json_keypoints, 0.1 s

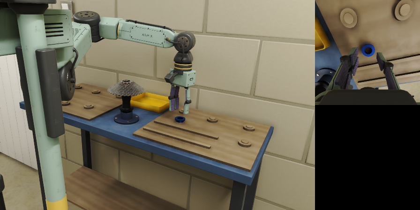R 653 -177 65, -1 0 -100, -24 -97 0, 47. Base. Camera -208 -580 424, 81 47 -35, 51 -86 3
{"arm": {"points": [654.0, -177.6, 185.2, 661.2, -144.9, 65.3, 645.3, -209.5, 65.1]}, "base": [0.0, 0.0, 0.000]}

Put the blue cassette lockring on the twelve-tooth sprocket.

{"arm": {"points": [653.9, -179.8, 176.2, 657.6, -146.7, 56.2, 651.5, -213.0, 56.2]}}
